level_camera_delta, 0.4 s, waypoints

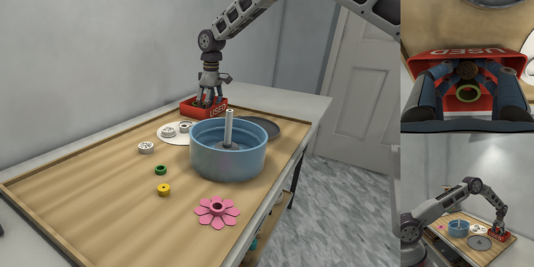R 43 327 903, 0 100 0, -57 0 -82, 28, tips 19 -22 146, 18 22 147, -18 22 146, -18 -23 146. Base. Camera 362, 1 44 90, 100 -1 0

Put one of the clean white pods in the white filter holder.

R500496500500500500511t499495500i500505500m500505500r500495501
